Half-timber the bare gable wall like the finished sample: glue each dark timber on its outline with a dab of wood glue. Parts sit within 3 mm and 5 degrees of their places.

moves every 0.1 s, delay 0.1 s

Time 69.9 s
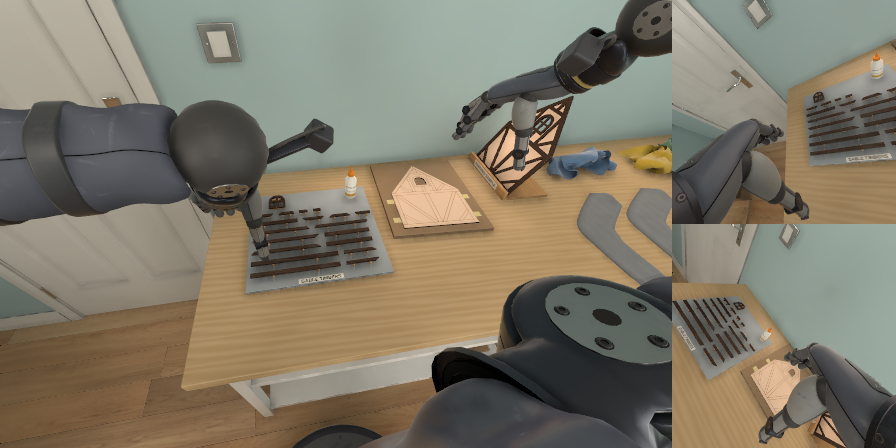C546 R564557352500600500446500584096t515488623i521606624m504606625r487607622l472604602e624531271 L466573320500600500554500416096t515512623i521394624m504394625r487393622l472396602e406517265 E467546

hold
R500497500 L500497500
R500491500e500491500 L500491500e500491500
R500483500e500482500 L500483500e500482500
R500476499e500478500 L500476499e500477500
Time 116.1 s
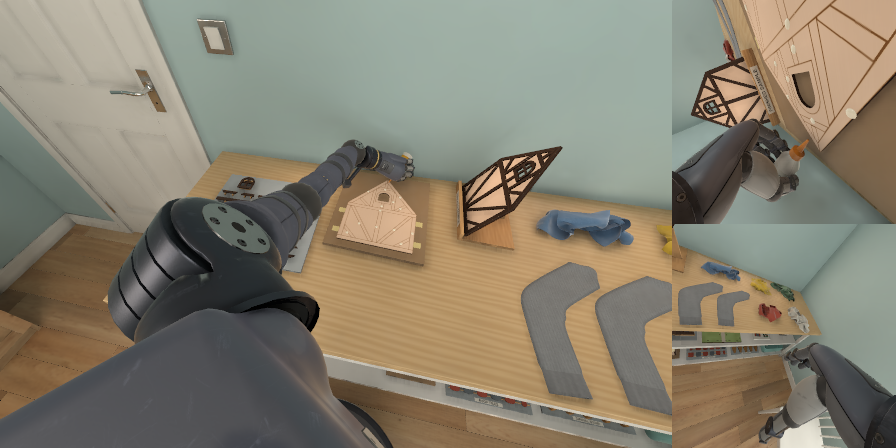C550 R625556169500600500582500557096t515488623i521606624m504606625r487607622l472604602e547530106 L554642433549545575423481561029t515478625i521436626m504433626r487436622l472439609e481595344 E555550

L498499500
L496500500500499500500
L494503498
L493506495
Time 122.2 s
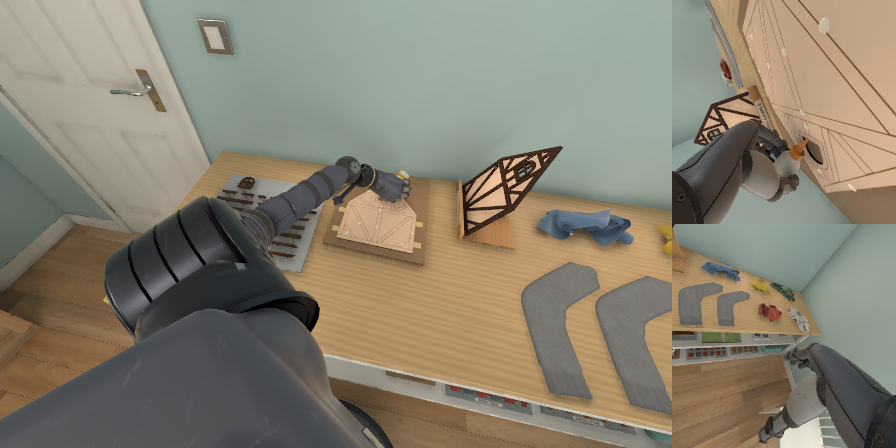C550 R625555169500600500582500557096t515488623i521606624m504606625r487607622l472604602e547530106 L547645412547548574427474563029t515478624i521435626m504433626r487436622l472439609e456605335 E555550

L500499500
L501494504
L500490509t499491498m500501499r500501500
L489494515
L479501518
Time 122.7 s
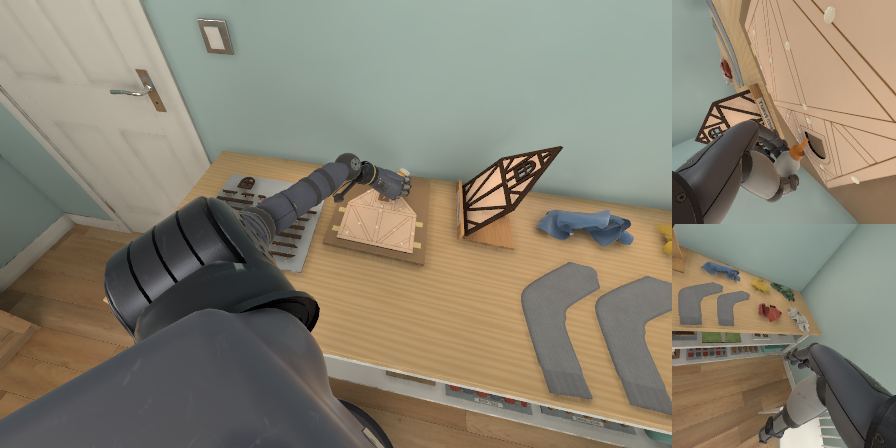C550 R625556169500600500582500557096t515488623i521606624m504606625r487607622l472604602e547530106 L546642415547548574427474563029t515478624i521435626m504433625r487436622l472439609e457603337 E555550

L483502512
L493501504r501502499
hold
hold
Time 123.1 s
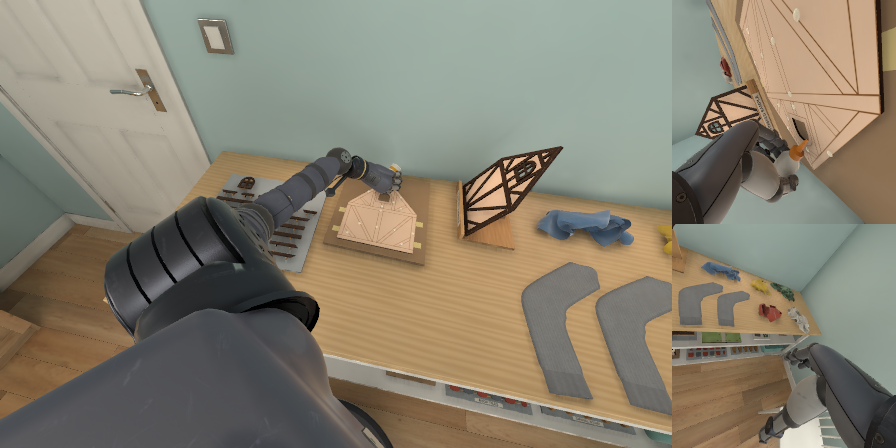C550 R625555169500600500582500557096t515488623i521606624m504606625r487607622l472604602e547530106 L541643418547548574427474563029t515478624i521435626m504433625r488436622l472439609e456602337 E555550

L497504495500500501500
L494507492
L495505494
hold
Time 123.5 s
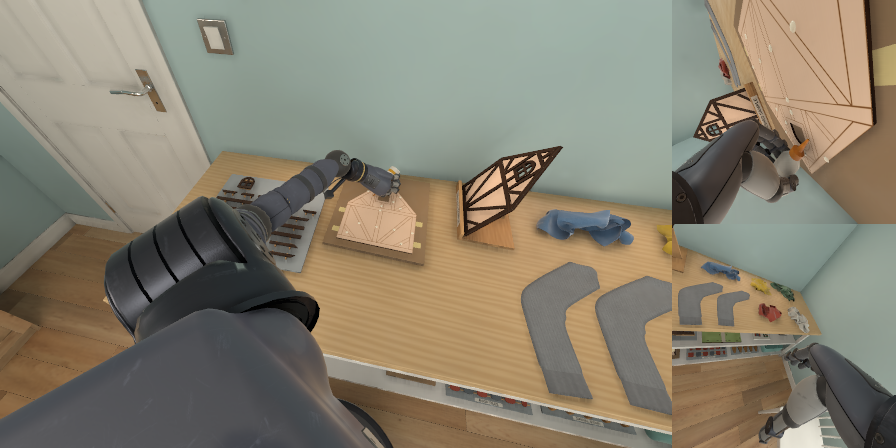C550 R625555169500600500582500557096t515488623i521606624m504606625r487607622l472604602e547530106 L540645416546548574427473563029t515478624i521435626m504433625r488436622l472439609e454603335 E555550

hold
L501499500
L501494501
L499489501
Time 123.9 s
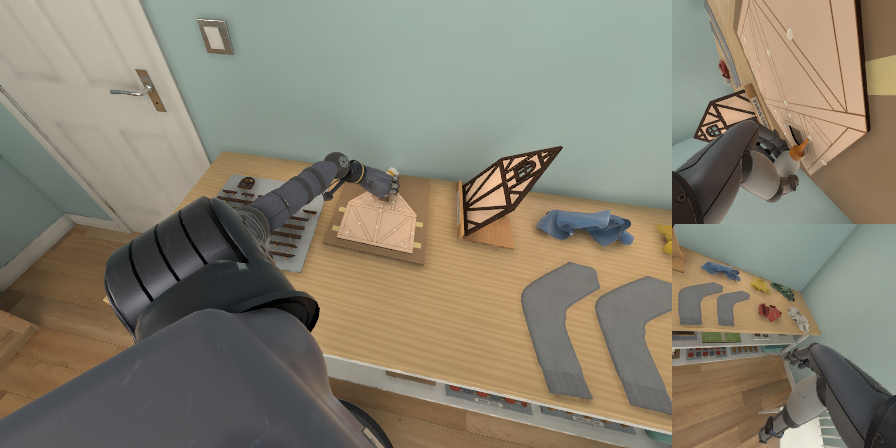C550 R625556169500600500582500557096t515488623i521606624m504606625r487607622l472604602e547530106 L540645416546548574427473563029t515478624i521435626m504433625r488436622l472439609e453603336 E555550

L488493495
L478502488
L480507487
L488507491
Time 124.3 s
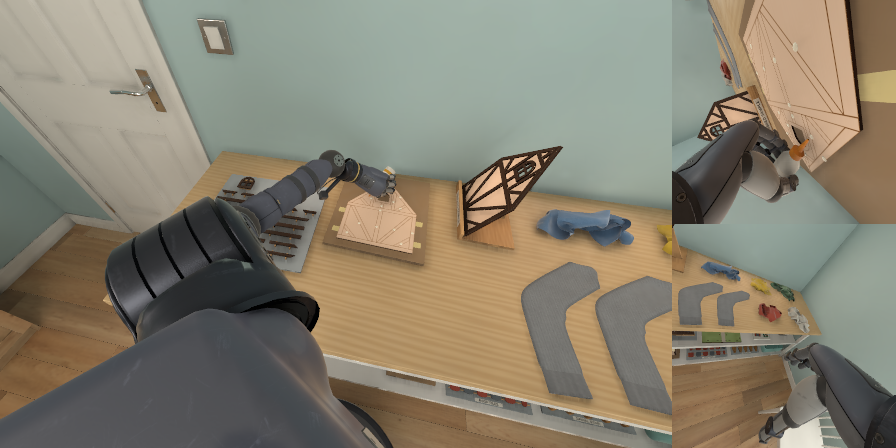C550 R625556169500600500582500557096t515488623i521606624m504606625r487607622l472604602e547530106 L534643413546548574427473563029t515478624i521435626m504433625r488436622l472439609e446603333 E555550

hold
L500502499
L500500500
L499499499
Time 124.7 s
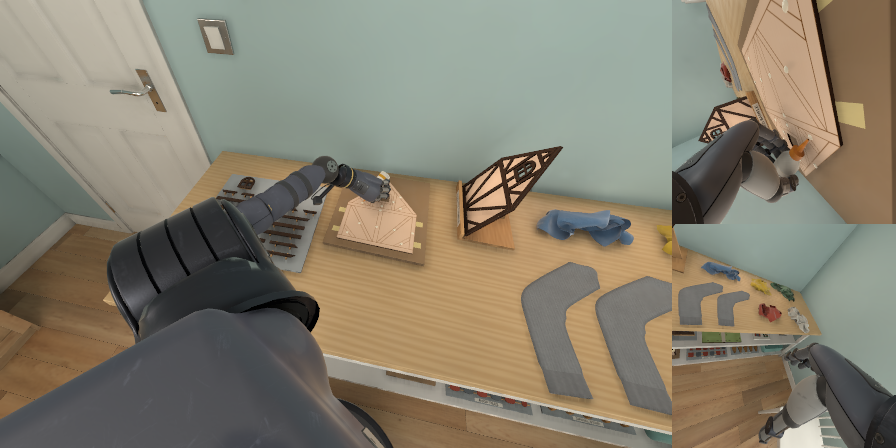C550 R625556169500600500582500557096t515488623i521606624m504606625r487607622l472604602e547530106 L532645412546548574427473563029t515478624i521435626m504433625r488436622l472439609e445603332 E555550

L498493497
L495489493
L484490481
L473495469
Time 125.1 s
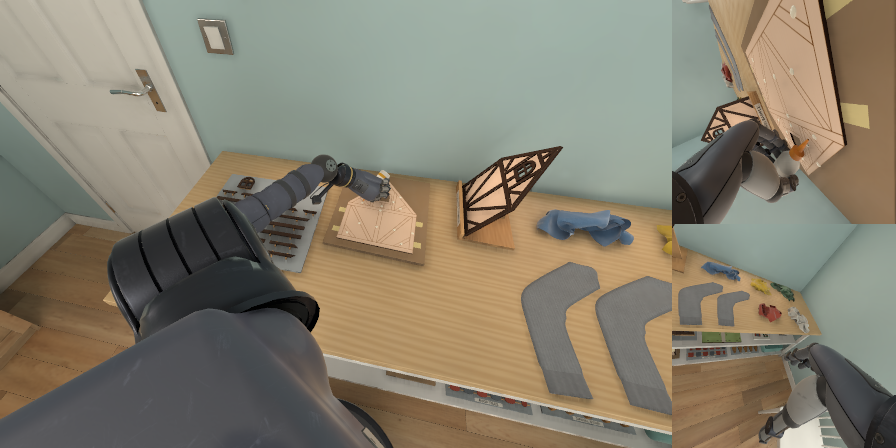C550 R625555169500600500582500557096t515488623i521606624m504606625r487607622l472604602e547530106 L530642409546548574427473563029t515478624i521435626m504433625r488436622l472439609e438602330 E555550

L467501464t501491499m500501500r500501500
L468506465
L478509476
L489508489
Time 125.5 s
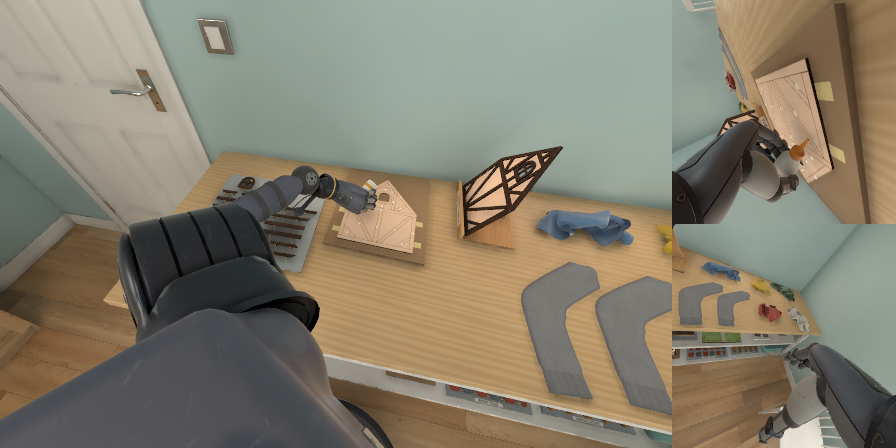C550 R625555169500600500582500557096t515488623i521606624m504606625r487607622l472604602e547530106 L517643395546548574427473563029t515478625i521435626m504433626r488436622l472439609e424601319 E555550

L497505497
hold
hold
L501499500
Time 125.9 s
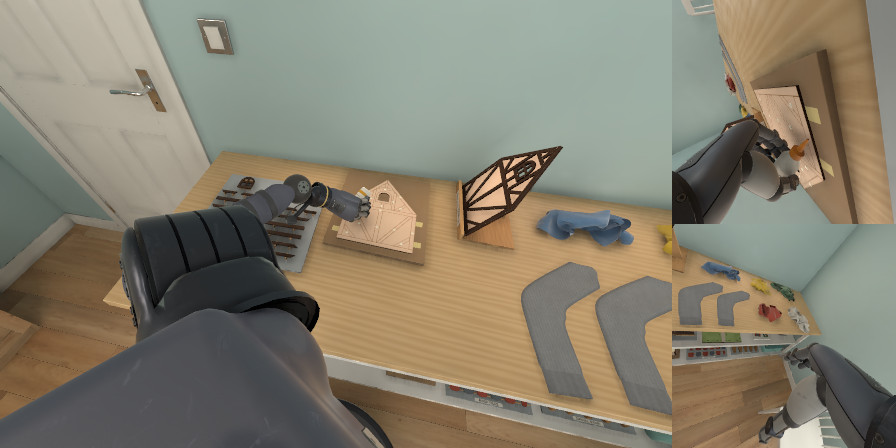C550 R625555169500600500582500557096t515488623i521606624m504606625r487607622l472604602e547530106 L515645393546548574427473563029t515478625i521435626m504433626r488436622l472439609e423601317 E555550

L507494500
L514489500
L521490496
L525494490
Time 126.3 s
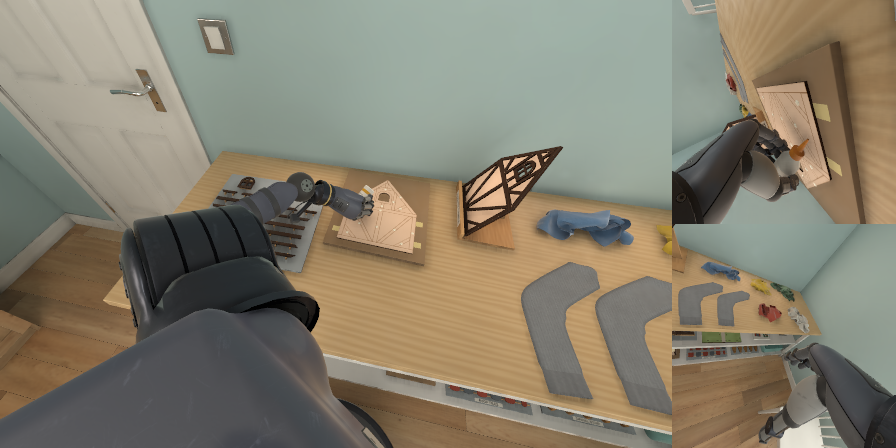C550 R625555169500600500582500557096t515488623i521606624m504606625r487607622l472604602e547530106 L519642393546548574427473563029t515478625i521435626m504433626r488436622l472439609e425600320 E555550

L526501486
L524507487
L512509489
L500508492
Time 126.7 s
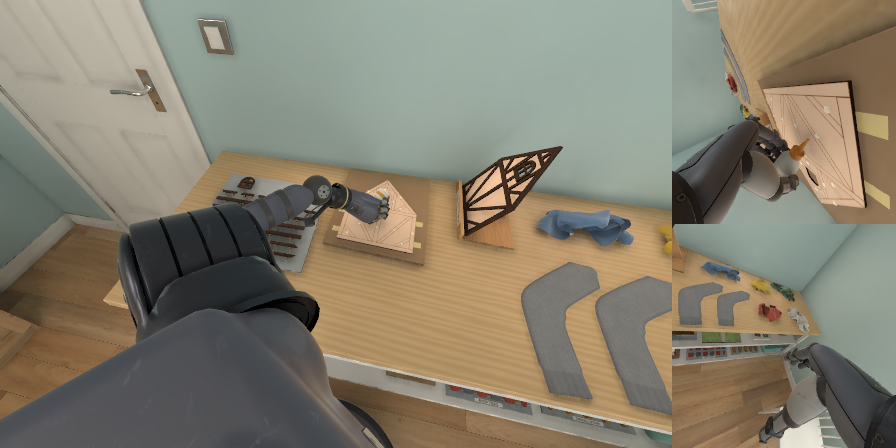C550 R625556169500600500582500557096t515488623i521606624m504606625r487607622l472604602e547530106 L530644387546548574427473563029t515478625i521435626m504433626r488436622l472439609e429603321 E555550

L496505496
hold
hold
L500499500
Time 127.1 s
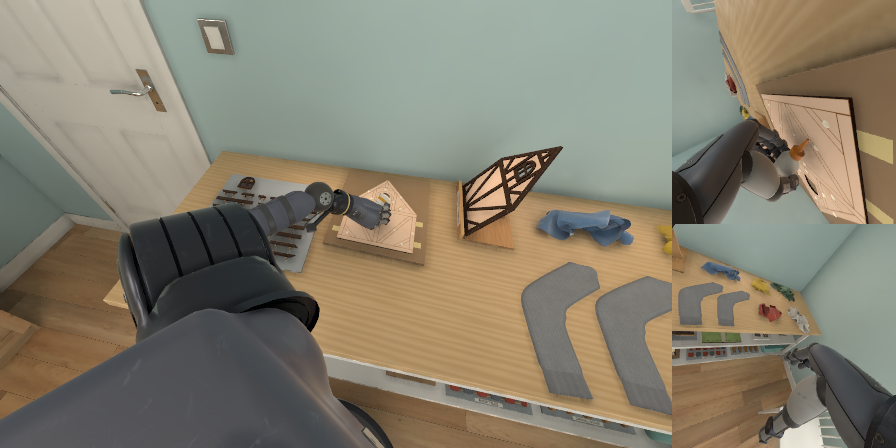C550 R625555169500600500582500557096t515488623i521606624m504606625r487607622l472604602e547530106 L529645386546548574427473563029t515478625i521435626m504433626r488436622l472439609e428603320 E555550

L500494500
L498489498
L486494487
L475501476
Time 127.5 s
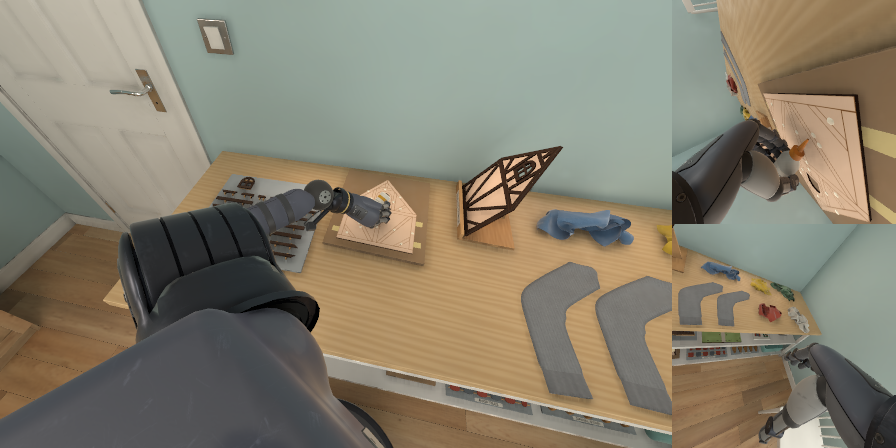C550 R625556169500600500582500557096t515488623i521606624m504606625r487607622l472604602e547530106 L526642384546548574427473563029t515478625i521435626m504433626r488436622l472439609e425602318 E555550

L477506478
L487507488
L496505497
hold
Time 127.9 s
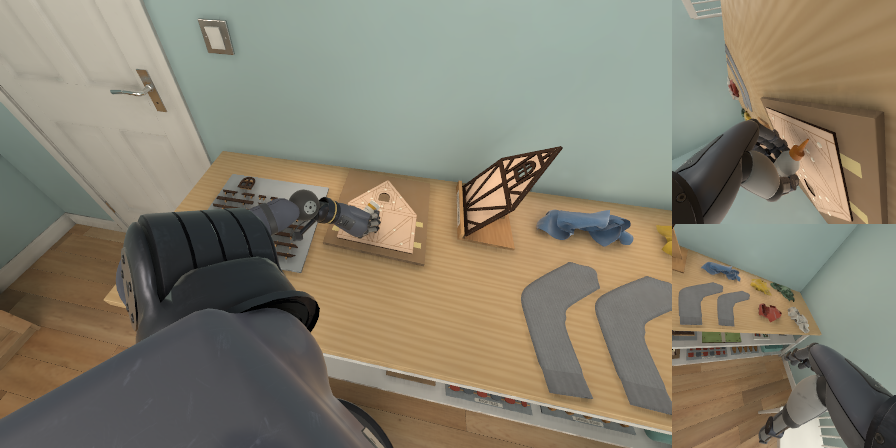C550 R625555169500600500582500557096t515488623i521606624m504606625r487607622l472604602e547530106 L520645378546548574427473563029t515478625i521435626m504433626r488436622l472439609e419600313 E555550

hold
L501499500
L507493500
L515489499
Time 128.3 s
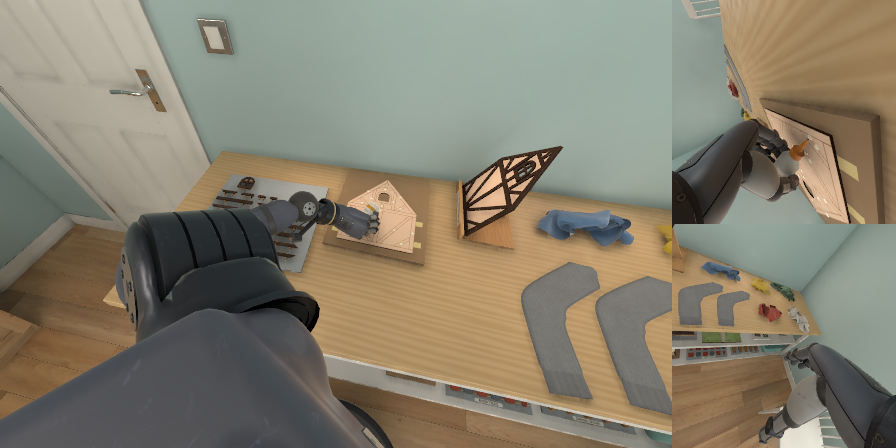C550 R625555169500600500582500557096t515488623i521606624m504606625r487607622l472604602e547530106 L521645378546548574427473563029t515478625i521435626m504433626r488436622l472439609e420601314 E555550

L524490493
L529495487
L531501484
L529506484e523521493
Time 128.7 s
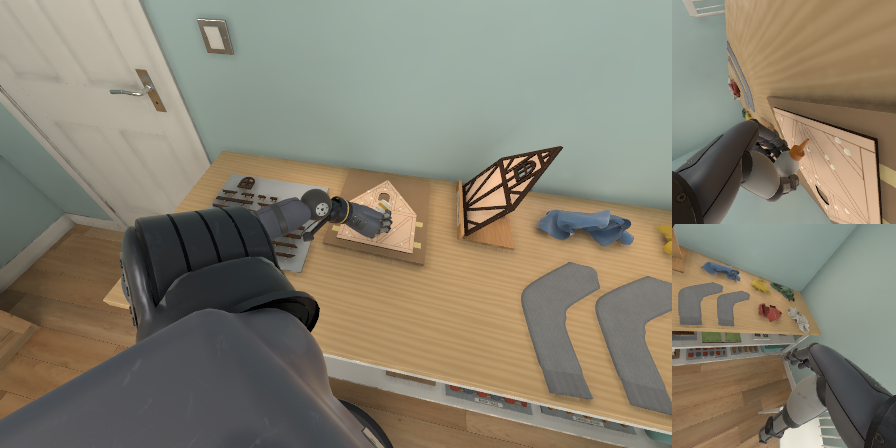C550 R625555169500600500582500557096t515488623i521606624m504606625r487607622l472604602e547530106 L533642373546548574427473563029t515478625i521435626m504433626r488436622l472439609e426606315 E555550

L518505490
L506502496
hold
hold
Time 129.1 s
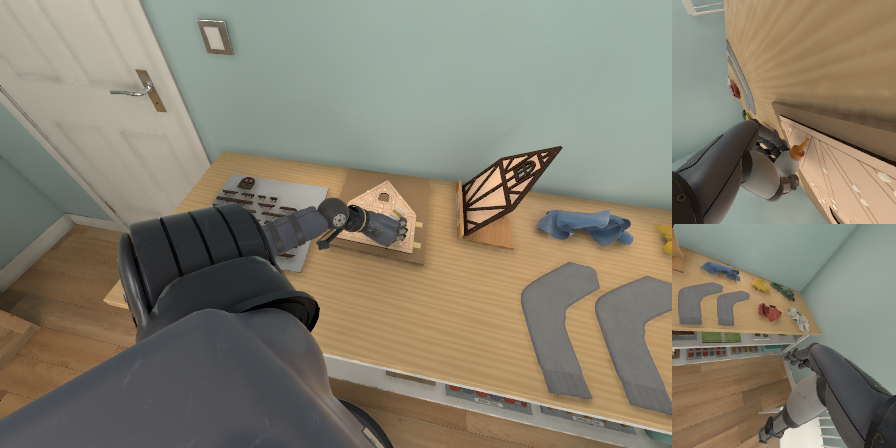C550 R625556169500600500582500557096t515488623i521606624m504606625r487607622l472604602e547530106 L538643371546548574427473563029t515478625i521435626m504433626r488436622l472439609e431609313 E555550

L499500500
hold
L499500500
hold
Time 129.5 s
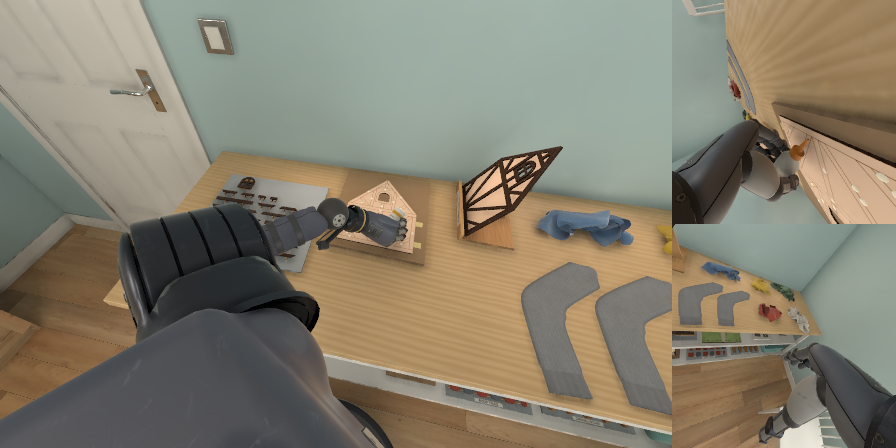C550 R625556169500600500582500557096t515488623i521606624m504606625r487607622l472604602e547530106 L537643371546548574427473563029t515478625i521435626m504433626r488436622l472439609e430609313 E555550

L499500501
hold
hold
L498503498
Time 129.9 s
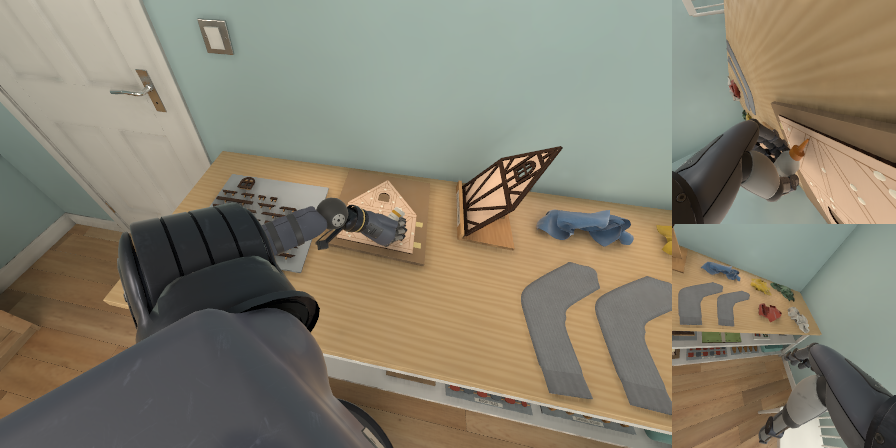C550 R625556169500600500582500557096t515488623i521606624m504606625r487607622l472604602e547530106 L537644371546548574427473563029t515478625i521435626m504433626r488436622l472439609e430609313 E555550

L497506496
L498505496500500499500
hold
hold
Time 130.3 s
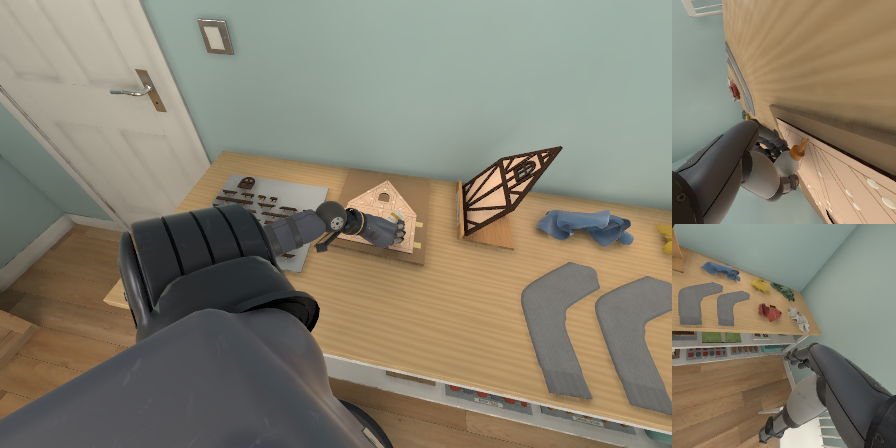C550 R625556169500600500582500557096t515488623i521606624m504606625r487607622l472604602e547530106 L536645370547548574427474563029t515478625i521435626m504433626r488436622l472439609e429609312 E555550

L500499501
L502494502
L504488503
L503482503
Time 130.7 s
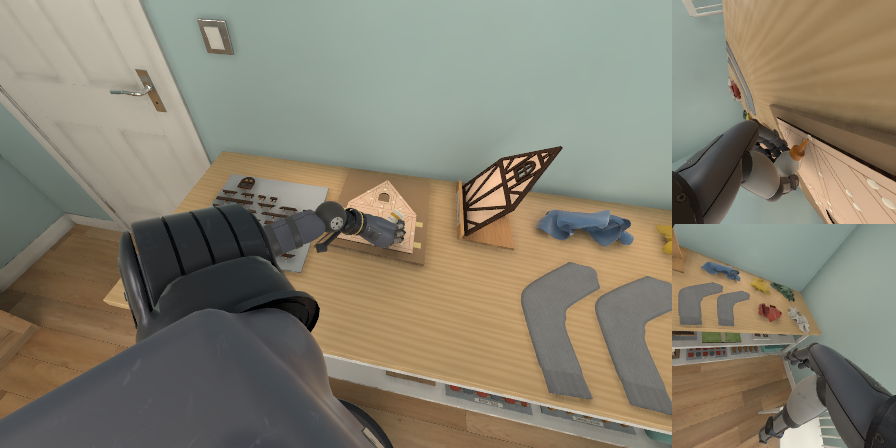C550 R625556169500600500582500557096t515488623i521606624m504606625r487607622l472604602e547530106 L537644370547548574427474563029t515478625i521435626m504433626r488436622l472439609e430609313 E555550

L501477501
L500474500
L500476500e500498504
L500485500
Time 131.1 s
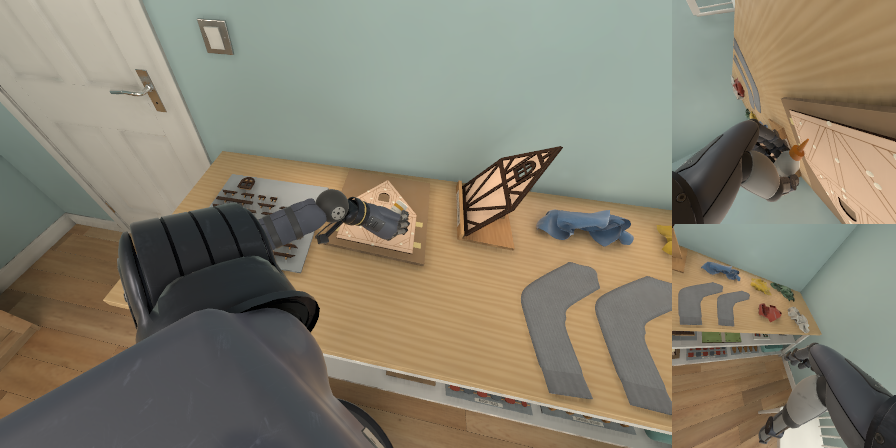C550 R625556169500600500582500557096t515488623i521606624m504606625r487607622l472604602e547530106 L537634371547548574427473563029t515478625i521435626m504433626r488436622l472439609e429607316 E555550

hold
hold
hold
hold
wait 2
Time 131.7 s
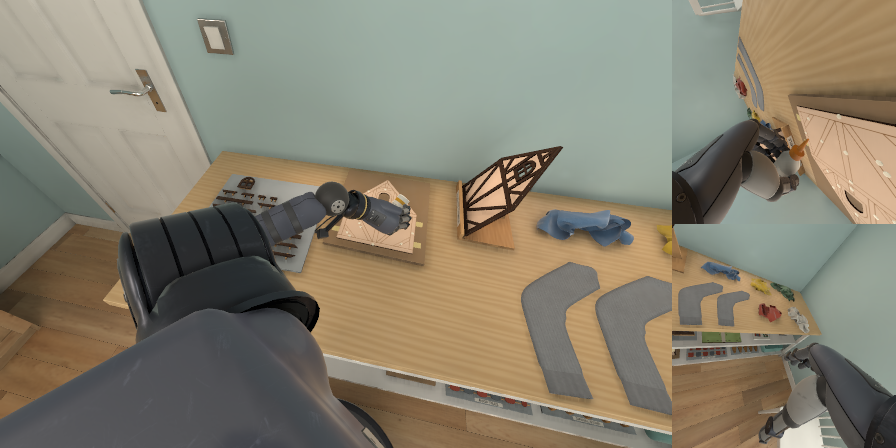C550 R625555169500600500582500557096t515488623i521606624m504606625r487607622l472604602e547530106 L538631371547548574427474563029t515478625i521435626m504433626r488436622l472439609e429607316 E555550

hold
L499490501
L496482503500498500500
L486484510500495500500
L475491519501491499500
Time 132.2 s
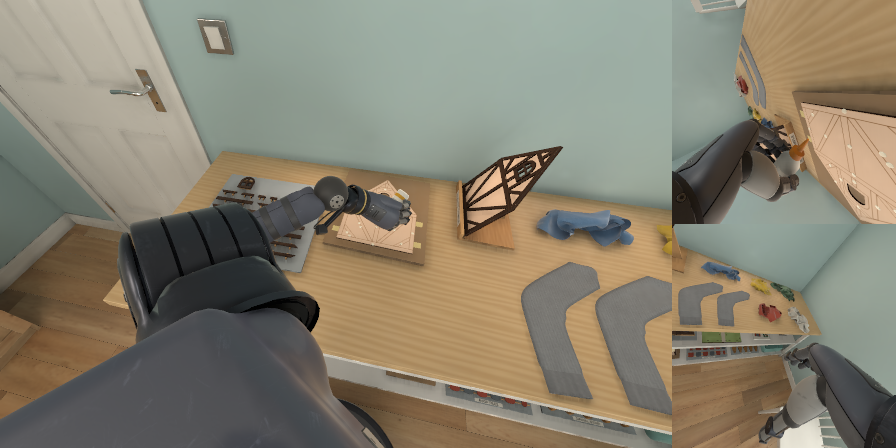C550 R625556169500600500582500557096t515488623i521606624m504606625r487607622l472604602e547530106 L533626374543548577424474559029t515478625i521435626m504433626r488436622l472439609e428605317 E555550

L466503526502489499500e487500484
L463515528502488499500
L468524524502489499500
L477527518502491499500
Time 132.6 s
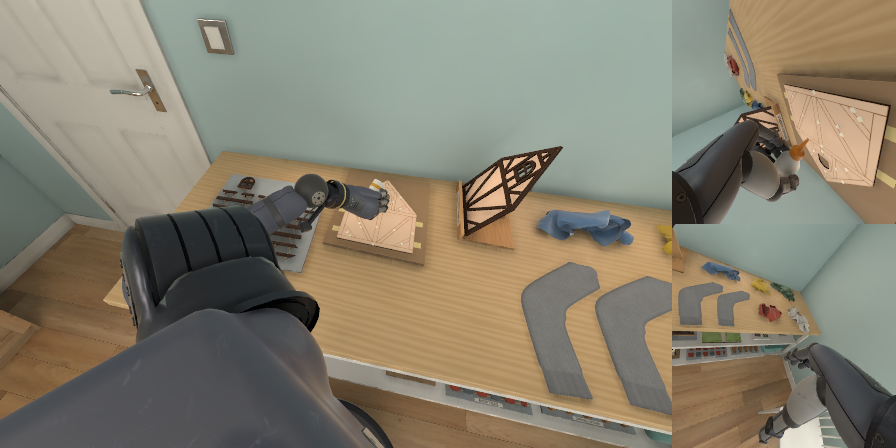C550 R625555169500600500582500557096t515488623i521606624m504606625r487607622l472604602e547530106 L519633385531545584415474545029t515478625i521435626m504433626r488436622l472439609e423606310 E555550

L486525510501494499500
L493520505500497500500
L497511501
L499503500501499500500
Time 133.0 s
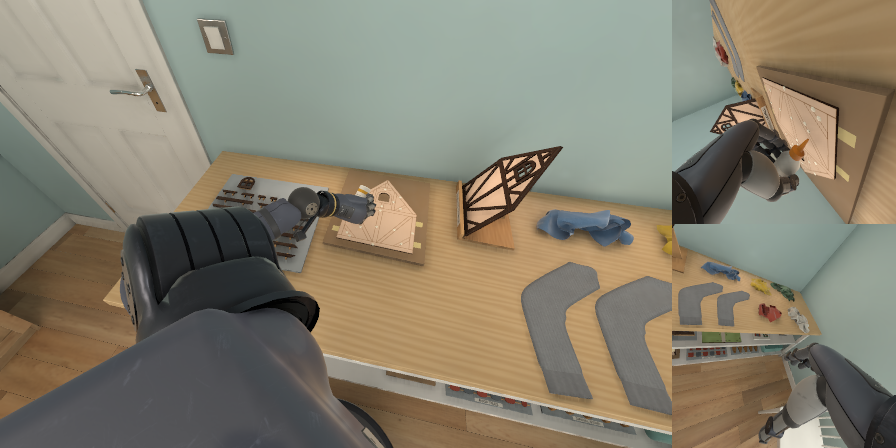C550 R625556169500600500582500557096t515488623i521606624m504606625r487607622l472604602e547530106 L516640388527545585413474541029t515478625i521435626m504433626r488436622l472439609e423607307 E555550

L500500500
L501499500500500500500
L501501500
L501507500
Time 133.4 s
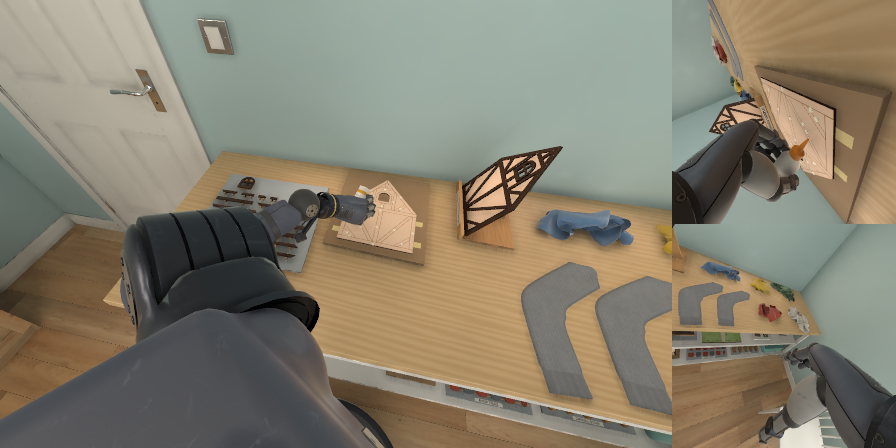C550 R625556169500600500582500557096t515488623i521606624m504606625r487607622l472604602e547530106 L516640388527544586413474541029t515478625i521435626m504433626r488436622l472439609e423608306 E555550

L501512500
L498512497e500502496
L496509494e498501493
L497505495e498500495
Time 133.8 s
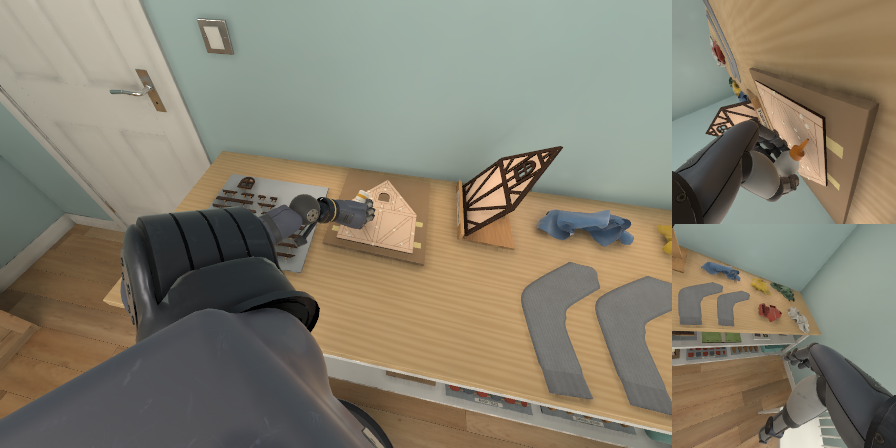C550 R625555169500600500582500557096t515488623i521606624m504606625r487607622l472604602e547530106 L515645386527544586413474541029t515478625i521435626m504433626r488436622l472439609e423608305 E555550

L499501498e499500499
hold
L500499501
L502494506
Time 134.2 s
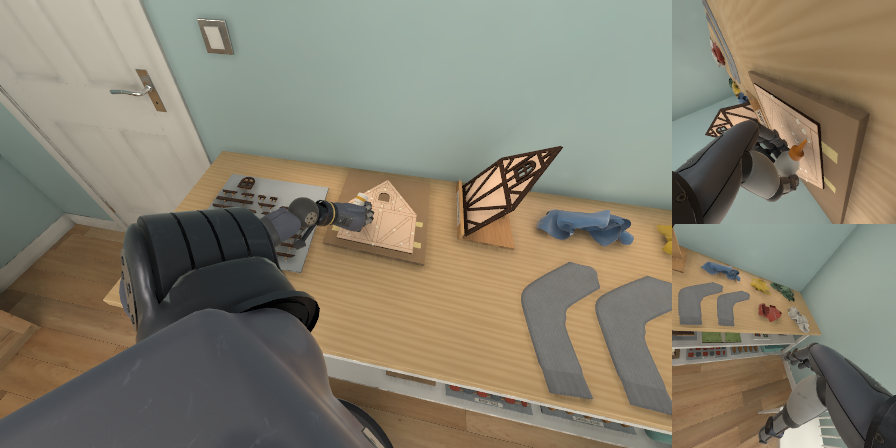C550 R625555169500600500582500557096t515488623i521606624m504606625r487607622l472604602e547530106 L515645386527544585413474541029t515478625i521435626m504433626r488436622l472439609e423608305 E555550

L502489511
L498494517e501494514
L494502519e499492514
L493506510e498494506
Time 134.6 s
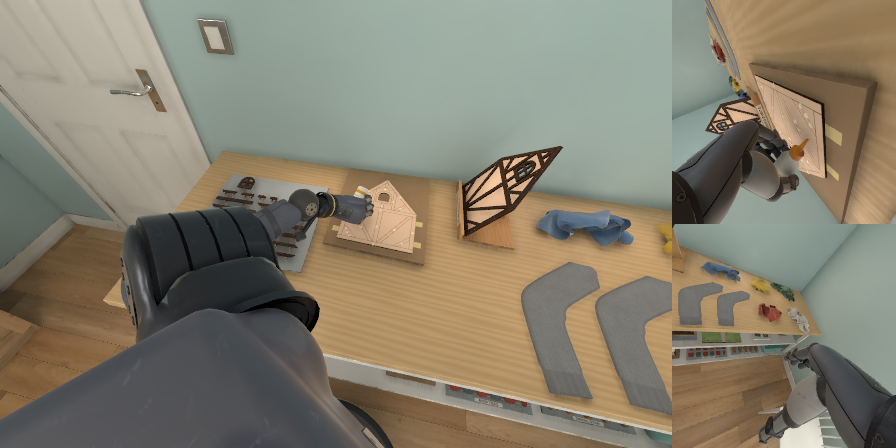C550 R625555169500600500582500557096t515488623i521606624m504606625r487607622l472604602e547530106 L514643393527544586413474541029t515478625i521435626m504433626r488436622l472439609e423606310 E555550

L494507499e496498497
L496505495e497500495
L498501497e499500498
Le500500499
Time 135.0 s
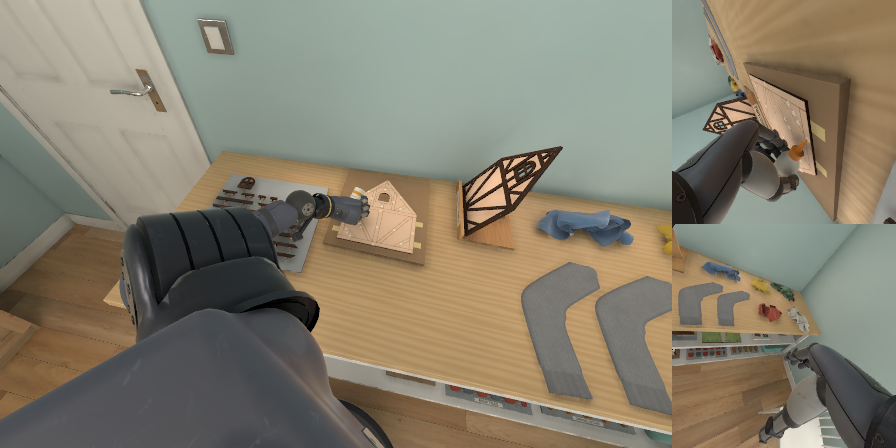C550 R625556169500600500582500557096t515488623i521606624m504606625r487607622l472604602e547530106 L513645392527544586413474541029t515478625i521435626m504433626r488436622l472439609e422605309 E555550

L501499501
L506494505
L514490508
L529495511
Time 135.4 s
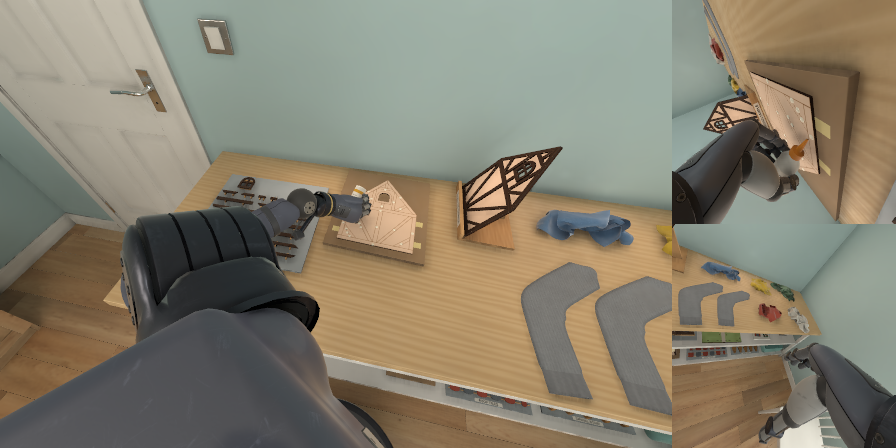C550 R625556169500600500582500557096t515488623i521606624m504606625r487607622l472604602e547530106 L517643395527544586413474541029t515478625i521435626m504433626r488436622l472439609e425606311 E555550

L538502511e534515515
L525506504e523512506
L506507496e505505497
L497504494e497501496
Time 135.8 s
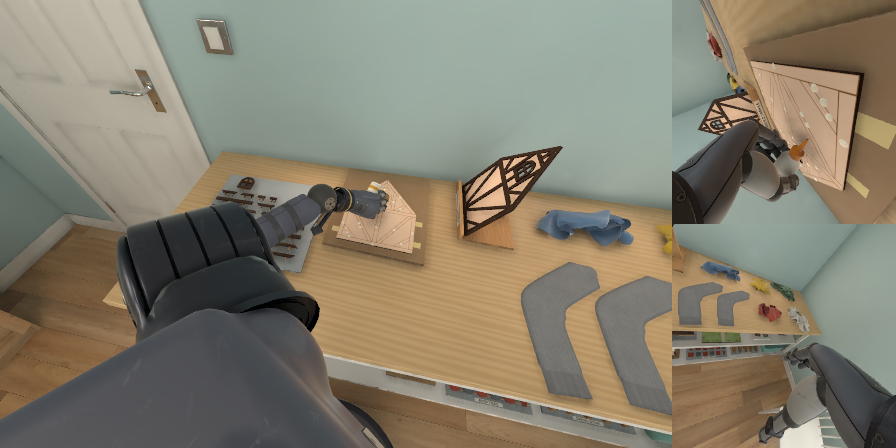C550 R625556169500600500582500557096t515488623i521606624m504606625r487607622l472604602e546530105 L525645396527544586413474541029t515478625i521435626m504433626r488436622l472439609e433611314 E555550

Le498500498
hold
L501500502
L507495509
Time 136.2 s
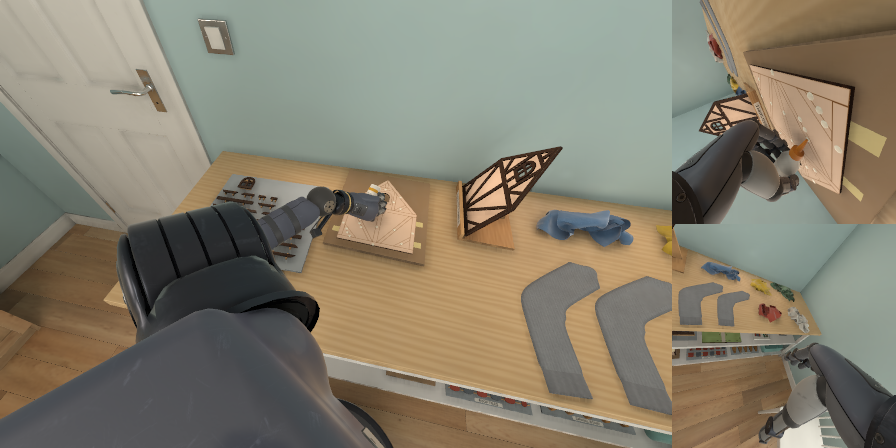C550 R625556169500600500582500557096t515488623i521606624m504606625r487607622l472604602e547530106 L525645395527544586413474541029t515478625i521435626m504433626r488436622l472439609e433611314 E555550

L515489518
L524489528e527499525
L531494534e536499528
L534501537e542497528
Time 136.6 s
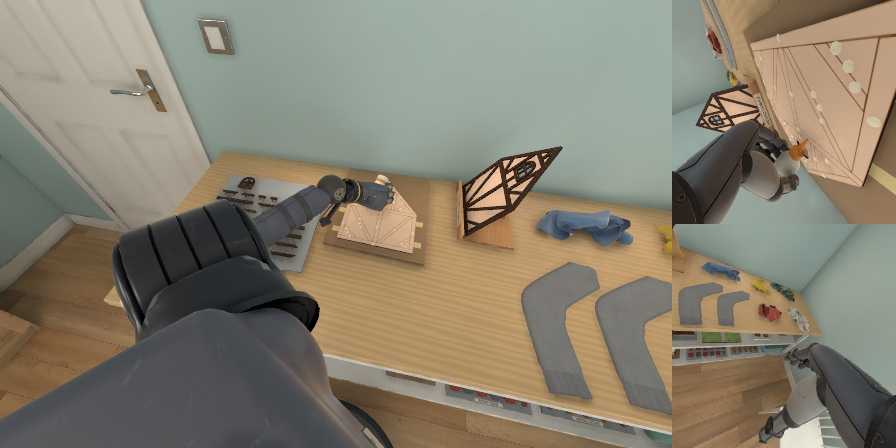C550 R625555169500600500582500557096t515488623i521606624m504606625r487607622l472604602e547530106 L535641406527544586413474541029t515478625i521435626m504433626r488436622l472439609e444610324 E555550

L531506534e542496524
L519505520e527497514
L506502506e509499505
L500500500e501500500
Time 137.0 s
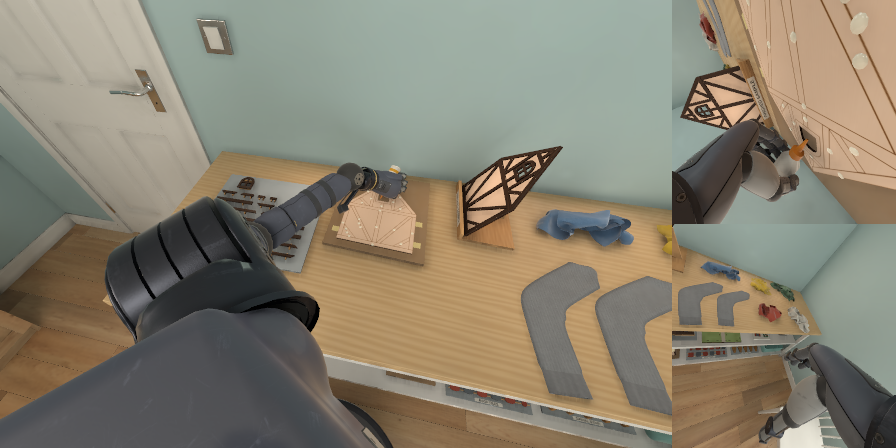C550 R625556169500600500582500557096t515488623i521606624m504606625r487607622l472604602e547530106 L543643416527544586413474541029t515478625i521435626m504433626r488436622l472439609e455609330 E555550

hold
hold
L498499498500501500500
L495499496500501499500
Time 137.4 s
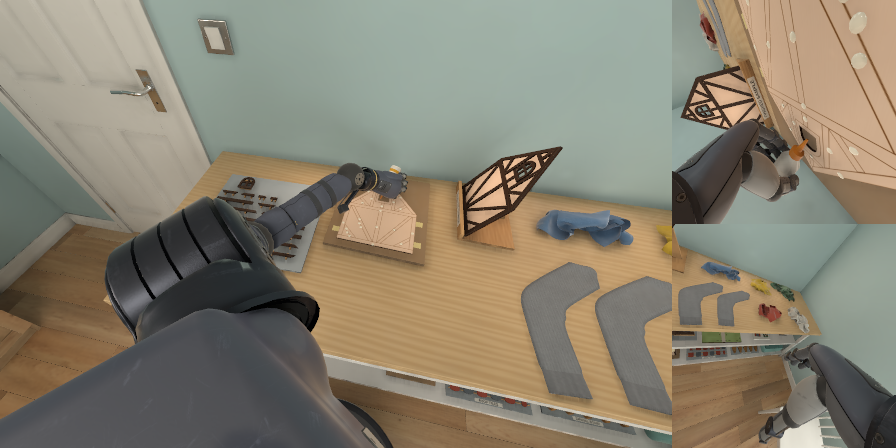C550 R625556169500600500582500557096t515488623i521606624m504606625r487607622l472604602e547530106 L543643416527544585413474542029t515478625i521435626m504433626r488436622l472439609e455609330 E555550

L494502495
L494505494
L497505495
hold
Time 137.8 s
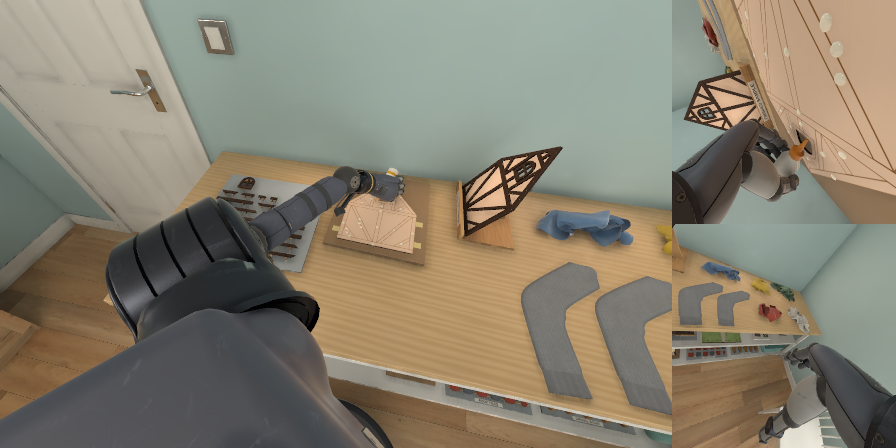C550 R625556169500600500582500557096t515488623i521606624m504606625r487607622l472604602e547530106 L541645414528544585413475542029t515478625i521435626m504433626r488436622l472439609e452609328 E555550

hold
L500499501
L503493508
L506488516
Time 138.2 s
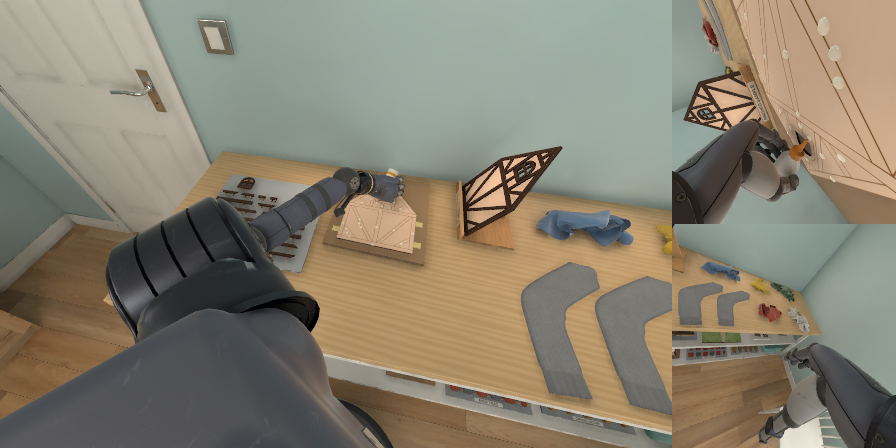C550 R625556169500600500582500557096t515488623i521606624m504606625r487607622l472604602e547530106 L542644415528544585413475542029t515478625i521435626m504433626r488436622l472439609e453609329 E555550

L508489524
L508495528
L507501530
L506506528
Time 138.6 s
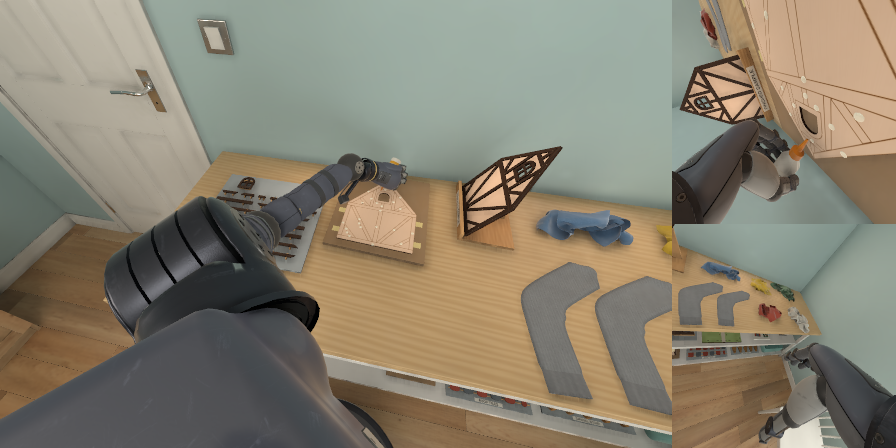C550 R625556169500600500582500557096t515488623i521606624m504606625r487607622l472604602e547530106 L545642426528544585413475542029t515478625i521435626m504433626r488436622l472439609e462605336 E555550

L502509514
L498508500
L496505496
hold
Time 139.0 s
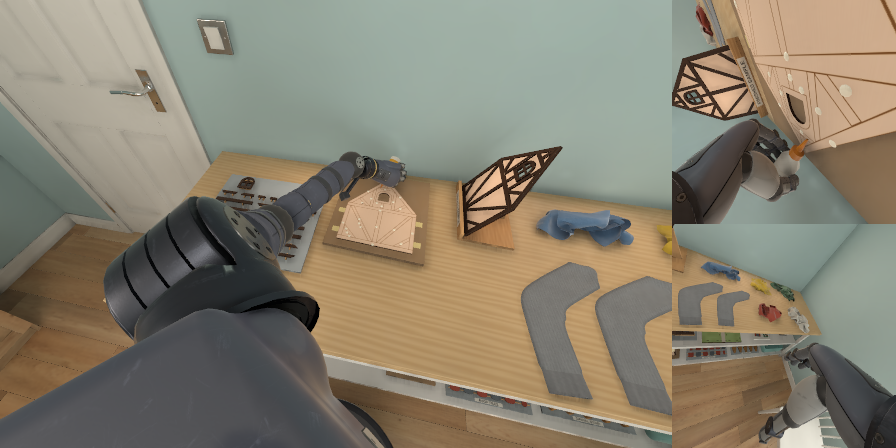C550 R625556169500600500582500557096t515488623i521606624m504606625r487607622l472604602e547530106 L545645429528544585413475542029t515478625i521435626m504433626r488436622l472439609e466604337 E555550

hold
L501499500
L504494503
L507489507
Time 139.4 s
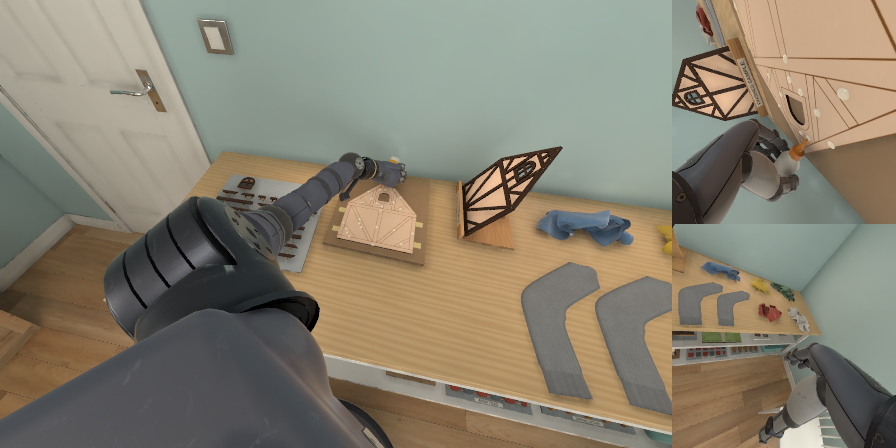C550 R625556169500600500582500557096t515488623i521606624m504606625r487607622l472604602e547530106 L546644430528544585413475542029t515478625i521435626m504433626r488436622l472439609e466604337 E555550

L511493507
L513501504
L508507498
L500508494
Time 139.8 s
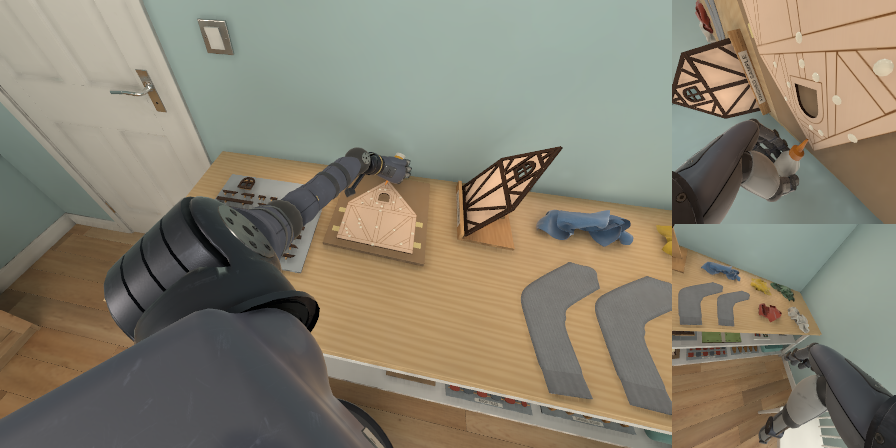C550 R625556169500600500582500557096t515488623i521606624m504606625r487607622l472604602e547530106 L550643431528544585413475542029t515478625i521435626m504433626r488436622l472439609e471603339 E555550

L497505495
hold
hold
Lt499491498r499502499
